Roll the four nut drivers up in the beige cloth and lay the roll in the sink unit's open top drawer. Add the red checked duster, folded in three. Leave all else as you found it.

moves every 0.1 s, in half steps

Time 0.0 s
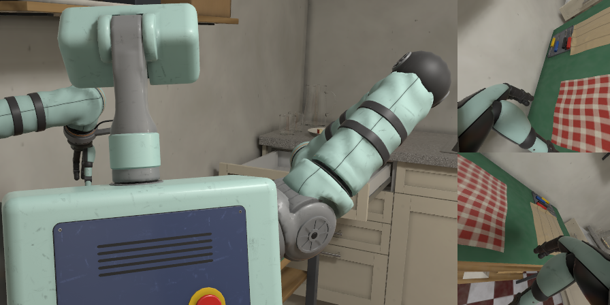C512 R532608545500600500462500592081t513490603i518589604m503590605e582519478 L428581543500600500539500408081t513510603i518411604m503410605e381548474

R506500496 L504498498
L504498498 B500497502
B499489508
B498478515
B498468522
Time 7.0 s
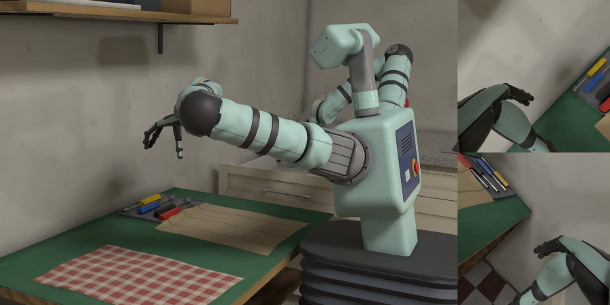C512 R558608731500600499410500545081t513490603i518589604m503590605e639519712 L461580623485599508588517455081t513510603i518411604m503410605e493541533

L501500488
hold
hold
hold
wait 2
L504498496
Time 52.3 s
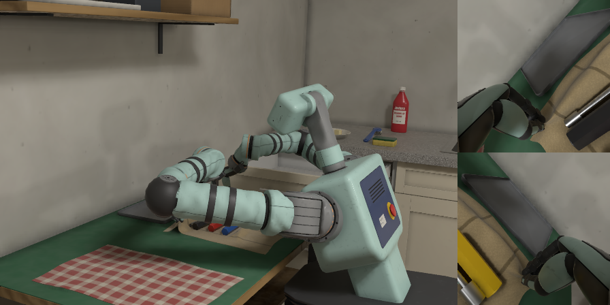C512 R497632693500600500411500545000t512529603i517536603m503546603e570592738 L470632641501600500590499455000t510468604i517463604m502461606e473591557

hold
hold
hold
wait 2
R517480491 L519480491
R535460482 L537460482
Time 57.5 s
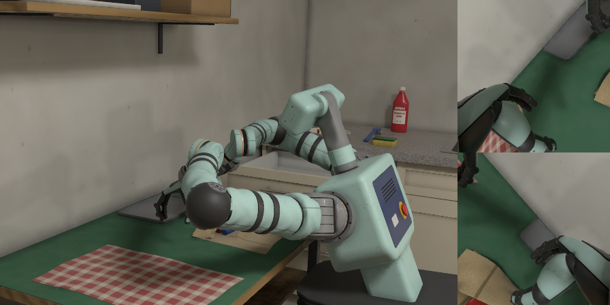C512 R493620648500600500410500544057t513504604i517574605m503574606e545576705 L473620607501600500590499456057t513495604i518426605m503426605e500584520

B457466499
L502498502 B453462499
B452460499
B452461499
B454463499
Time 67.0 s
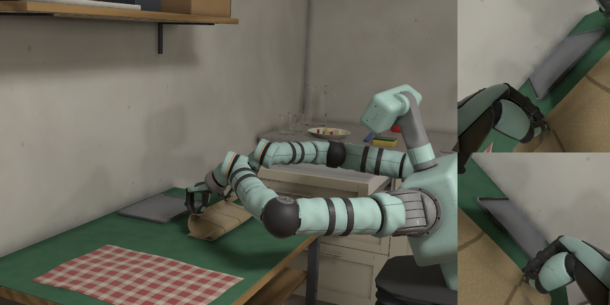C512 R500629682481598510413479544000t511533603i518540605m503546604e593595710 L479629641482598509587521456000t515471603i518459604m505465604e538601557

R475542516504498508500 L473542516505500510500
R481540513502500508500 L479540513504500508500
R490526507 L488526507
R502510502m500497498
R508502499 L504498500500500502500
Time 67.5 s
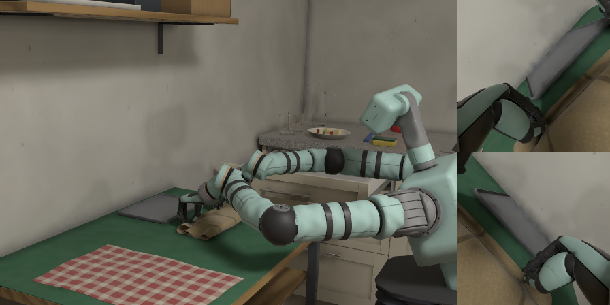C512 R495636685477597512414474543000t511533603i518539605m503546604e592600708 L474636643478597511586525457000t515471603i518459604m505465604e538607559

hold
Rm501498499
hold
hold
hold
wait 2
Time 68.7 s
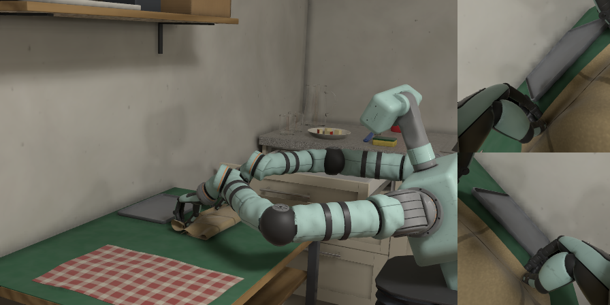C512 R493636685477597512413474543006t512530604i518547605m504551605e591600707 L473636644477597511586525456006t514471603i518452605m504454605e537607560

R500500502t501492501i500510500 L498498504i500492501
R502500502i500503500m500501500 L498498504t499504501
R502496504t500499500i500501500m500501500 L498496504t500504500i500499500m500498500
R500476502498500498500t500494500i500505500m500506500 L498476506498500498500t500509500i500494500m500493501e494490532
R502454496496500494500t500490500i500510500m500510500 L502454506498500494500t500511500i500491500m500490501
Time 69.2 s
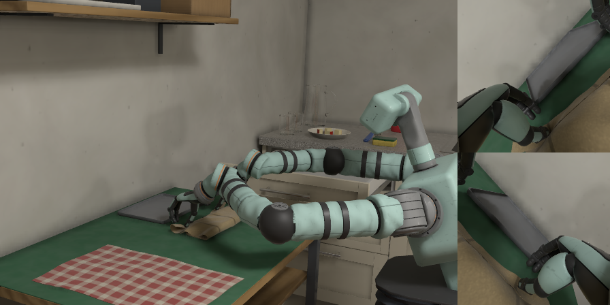C512 R491634686478597511413475543023t513522605i518557605m503557606e591599706 L471635645478597511587524456025t512480605i518443605m503443605e537605563

R511446489492500493500 L512444501499500490500t500508500m500492500
R521450481487498491500i500505500 L526448500501500484500t500504500
R530456468481498489500 L542454495503500478500
R539460455477498489500 L554458493504502474500
R547462449473498490500 L562460490506502472500t501500500
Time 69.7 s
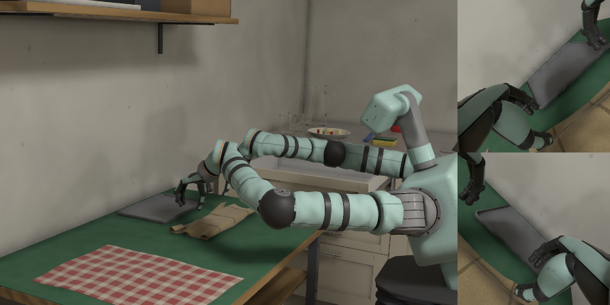C512 R496621679487599497411489544040t513513605i518565605m503566606e591593704 L479622645495599512589510456040t512488605i518435606m503435605e537598563

R545466451473498488500 L563464490506502474500
R530478470483500491500 L542476493503502482500
R515492489494500496500
L504498502500500498500
hold
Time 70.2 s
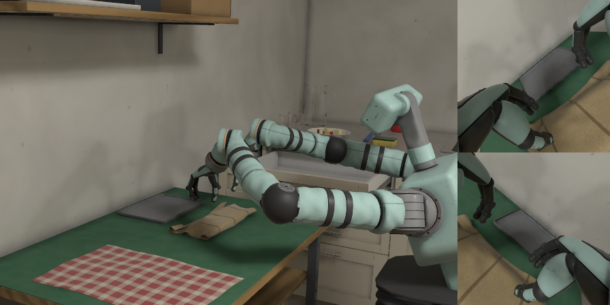C512 R502616671492599485410500545040t513513605i518565605m503566606e591591704 L487617644508599515589499455040t513488605i518435606m503435605e538594560

L504498500
hold
hold
hold
hold
L506498500t500501500i500497500m500499500
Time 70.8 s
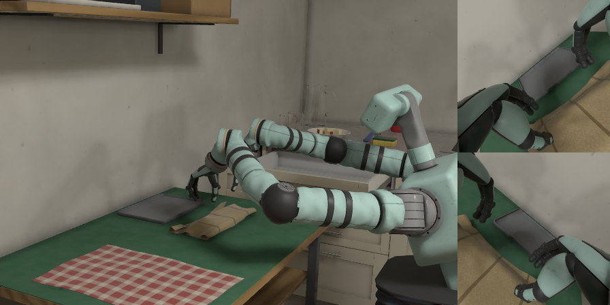C512 R502616671493599485410500545040t513513605i518565605m503566606e591591704 L487617643508599515589499455040t513488605i518435606m503435605e538594560

Lt500511501i500485499m500492500
L504498500t498527497i500473495m500478498
Lt499535490i500465488m500465491
Lt499532484i500470485m500467488
Lt499520487i500480488
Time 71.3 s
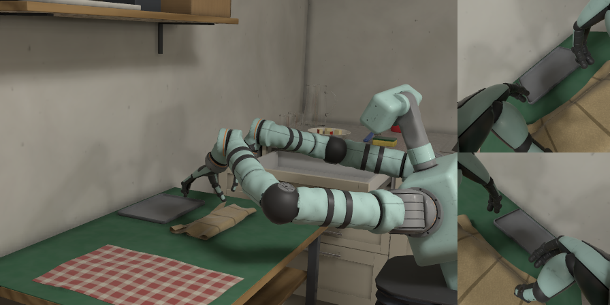C512 R502616671492599485410500545040t513513605i518565605m503566606e591591704 L487617643508599515589499455081t512525595i518396594m503399597e538594560

Lt501509492m500487492
Lt501504496
hold
Rt500499500i500503500
Rt500489501i500514499m500508500
Rt498473497i500528494m500521497
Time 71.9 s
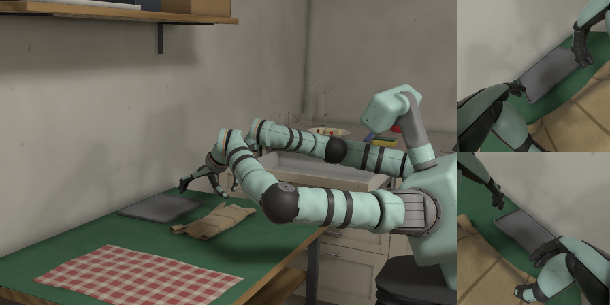C512 R502616671492599485410500545045t513511605i518570605m503567606e591591704 L487617643508599515589499455081t512531589i518390590m503390591e538594560

Rt499465490i500535488m500536490
Rt498468485i500531486m500533488
Rt500479487i500519489
Rt501489491m500513492
hold
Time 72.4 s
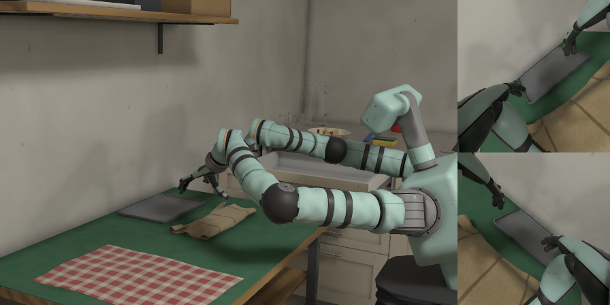C512 R502616671492599485410500545081t511472593i518608591m503605594e591591704 L487617643508599515589499455081t512531589i518390590m503390591e538594560

hold
R514536497t501505504i500495504m501496504e498524502 L512534497t500496504i500505504m500505504
R522570495t500504504i500495504 L520568497502500502500
R520576495t500504504i500495504 L516572497i500505504m500505504
R514566497i499500500m500499500 L512562499t500497502
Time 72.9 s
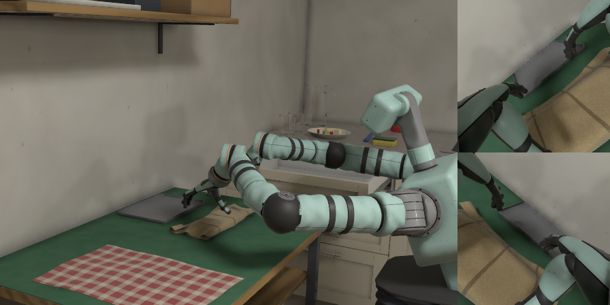C512 R504628671492599485410500545081t513473593i518605594m504606595e592597708 L490628643507598516589501455081t513528593i518395593m503394595e539599557

R510558499t500501500i500498501m500499500 L510558499t500500499m501500500
R508550499t500499499i500499501m500499501 L506550500t500497502i500503502m500502501
R506530500t500500499i500499501m500499501 L504530500t500499501i500499500m500499500
Rt500505503i500496502m500498501 Lt500498502i500502501m500502501
R506500500t500501500i500499500m500499500 Lt500501500i500499500m500499500
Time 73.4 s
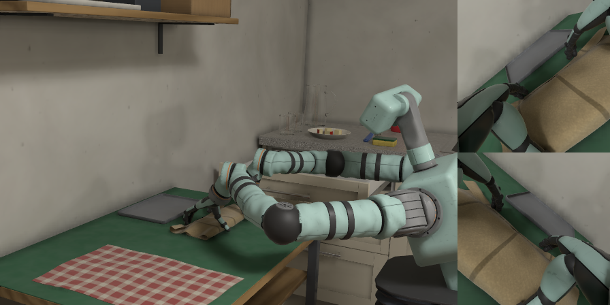C512 R504639670492599485410500545081t513474593i518603595m504604596e592603710 L490639643507598516589500455081t513525594i518396595m504395596e539604555

Rt500503502i500497501m500498500 Lt500499501i500503502m500502501
R506498500t500499499i500501500m500499501 Lt500495503i500505503m500503501
Rt500504503i500495504m500494505 Lt500496502i500505503m500505503
Rt500508506i500492507m500490508 Lt500491505i500509506m500509507
Ri500490507m500489507 Lt500491505i500510506m500510507
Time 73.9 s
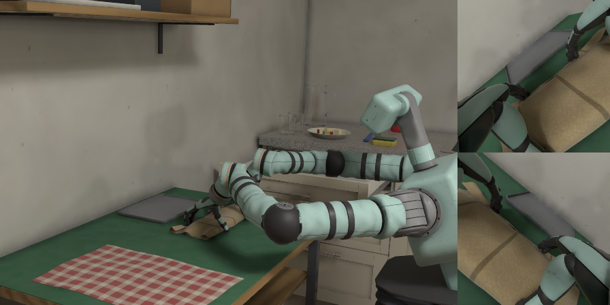C512 R504639670492599485410500545081t513478597i518599599m504600600e592603710 L490639643507598516589500455081t513521597i518402599m504400599e539604555

Rt500507504i500488506m500487506 Lt500492505i500511506m500511506
R506502500498500500500t500505503i500485504m500485504 Lt500494503i500513504m500514504
Rt500505503m499497501 Lt500495503i500511503m500515503
R506504500t500506503 Lt500493503i500508501m500502500
Rt500509503m499499500 Lt500489503
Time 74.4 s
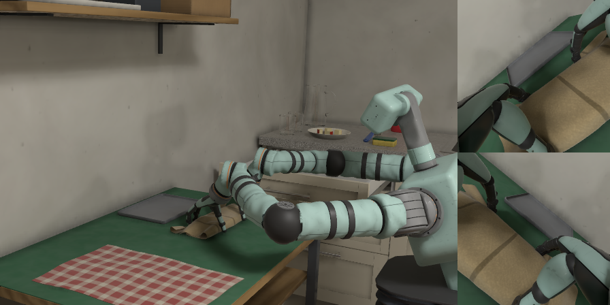C512 R504638670491598484411499545081t513487602i518584605m504596603e592603710 L490638643506598516589502455081t512513602i518415605m504408603e539604555

Rt500507502 Lt501493502i500506501m500502501
Lt501488503i500511502m499506502
Rt500502500 Lt501481504i499518502m499511503
Rt500508502i500491502m499495501
Rt500517504i500485502m499490503 Lt500483503i500516501
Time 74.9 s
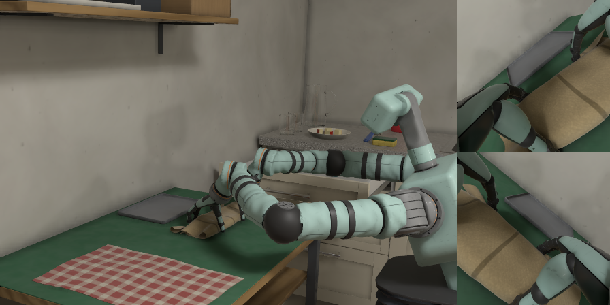C512 R504638670491598484411499545081t513490603i518584605m504596602e592603710 L490638643506598516589502455081t512507604i518417605m504410605e539604555

Rt500520504i500483501m499489503 Lt501488502i500512501m500505501
Lt500493501i500509500m500506501
Ri500486501 L504506500t500491501i500510500
Rt500514502m499493502 Lt500490501i500512500m500507501
R506504500 Lt500488501
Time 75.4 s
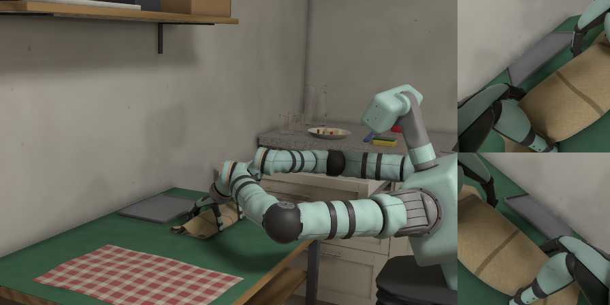C512 R504638670491598484411499545074t513498606i518578605m504591604e592602710 L490638643506598516589502455072t513501606i518421605m504412605e539604555

L504504500t500487501i499513500m499508501
Lt500486501i499514500
R506504500 Lm499508501
L506502500
Lt501486501
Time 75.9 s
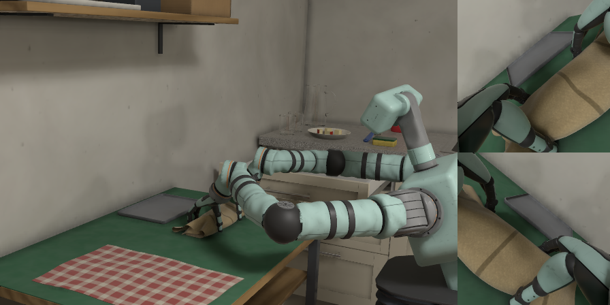C512 R504638671491598484411499545072t512499606i518577605m504590605e592602710 L490638643507598516589501455068t512499606i517423605m504414605e539604555

R506502500 L504502500i500513500m500507501
Lt501487500
Rt501513501i499488500m500494501
hold
R508502499 L506500500i500514500m500507501
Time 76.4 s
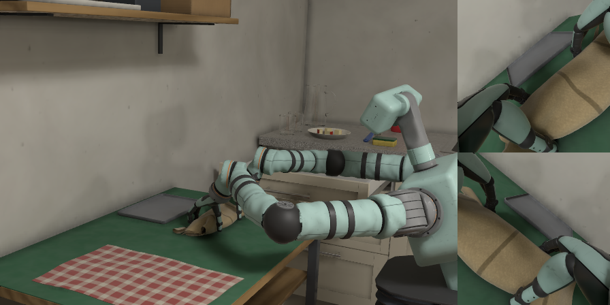C512 R504638671491598484410499545070t512500606i518577605m504588605e592602710 L490638643507598516589501455066t513498606i518423605m504416605e539604555

Rt501513501i500488500m499494501 Lt500487500
R506500500t500510500i500491500m499493501
Rt500509499i500492499 L504500500t500487500i499513500m499506500
Rm499495500
Rt500508499i500492499m500495500
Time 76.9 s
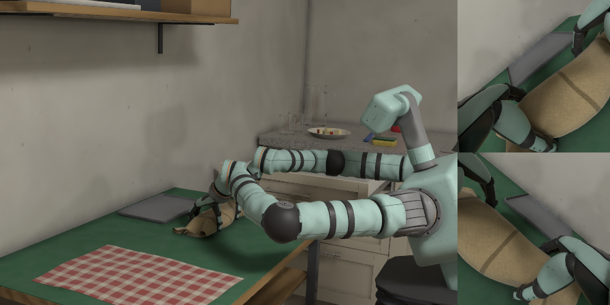C512 R504637671492598484410499545055t513509606i518569605m504584605e592602710 L490637643507598516590501455062t513497606i517426605m504419605e539604555

R508500498t501509499i500491499m500494500 L506498500i500514500
Ri500490499m500494500
R506498500t501510498i500489499m499494500 Lm500504500
Rt501511498m499495500 L504498500t500486499
R506498500t501512498i499488499m500495500
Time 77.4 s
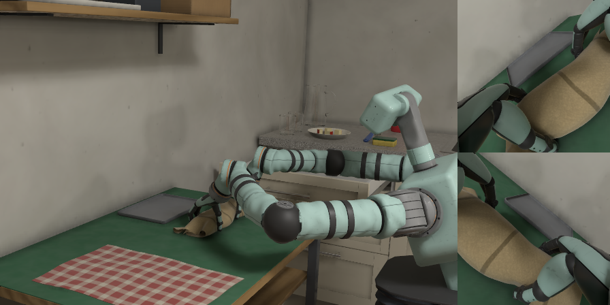C512 R504637670492598484410500545051t513510605i518568605m504578605e592602710 L490637643507598516590501455060t513497605i517426605m503422605e539604555

Rt501514498i499485498m500493500 Lt500485499i500514499m500503500
Rt501514498i499485498m500493500 Lt500484499i500515499m500504500
Rt501515498i500485498m500494500 Lm500504500
Rt501516498m500495500 Lt500483499i500515499m500504500
Ri500486498m500495500 Lt500482499m500504500
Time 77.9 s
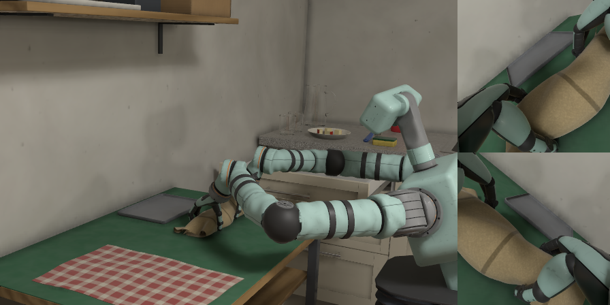C512 R504637670492598484410500545043t513512605i518564605m504571605e592602710 L490637643507598516590501455058t513497605i518428605m504424605e539604555

Rt501516497
Rt501517497i499486497
Ri499485497m500497499 Li499515499
Rt501517497m500497499
R508492499 L506492500
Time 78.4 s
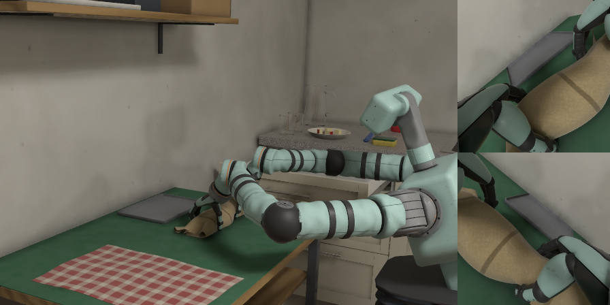C512 R504637670492598484411500545039t513513604i518562605m504567604e592602710 L490637643507598516589501455058t513497605i518429605m504425605e539604555

R514474499 L512474497
R524458497m500499500 L522458497
R542456497 L540454495m500502500
R556460498 L554458499i500515499
R566464502500500500500e516484533 L564464500
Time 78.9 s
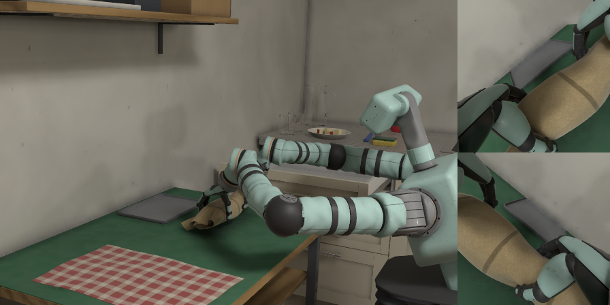C512 R510630670492598484411500545037t513514604i518562605m504565604e594597715 L496629642507598516589501455057t513497605i518429605m504427605e540599553

R562470502i499485497 L560470500m500502500
R538482502 L536482500t501481499
L512494499
R504500500 Li499515499
hold
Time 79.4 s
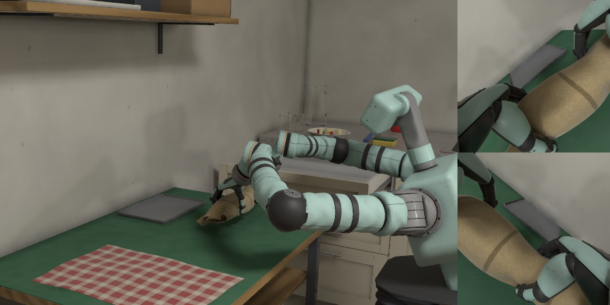C512 R519625670492598484411499545037t513514604i518561605m504565604e597594719 L505625642507598516590500455056t513497605i518429605m504428605e541596551

Rm500499500
hold
hold
Rt501517497
L504498500
hold
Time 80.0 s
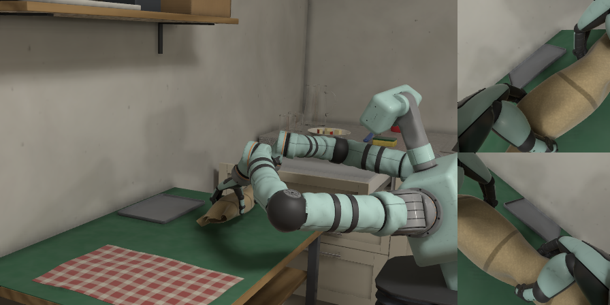C512 R519625670492598484411500545036t513514604i518561605m504564604e597594719 L505625642508598516589500455056t513497605i518429605m504428605e541596551

hold
hold
hold
hold
hold
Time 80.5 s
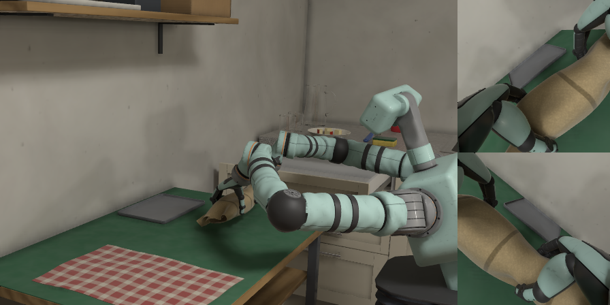C512 R519625670492598484411500545036t513514604i518561605m504564604e597594719 L505625642507598516589500455056t513497605i518429605m504428605e541596551

hold
hold
hold
hold
hold
R506494500 L504492500
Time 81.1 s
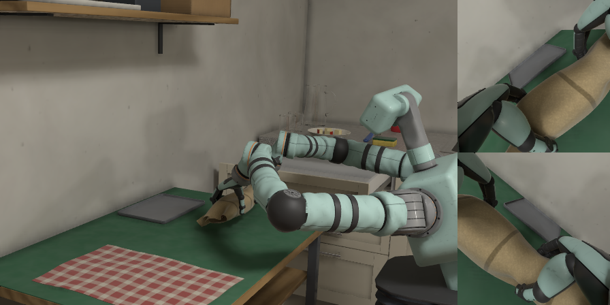C512 R519625670492598484411500545036t513514604i518561605m504564604e597594719 L505625642508598516589500455056t513497605i518429605m504428605e541596551

R506480500e499498490 L506480500e497492516
R508464499500500502500e505482484 L506464500e503478516
R510450497e511468479 L508450498502500502500e507466518
R510444497e510464475 L508444498e507464520
R508444499500500500500e508466475 L506444500500500502500e507464522
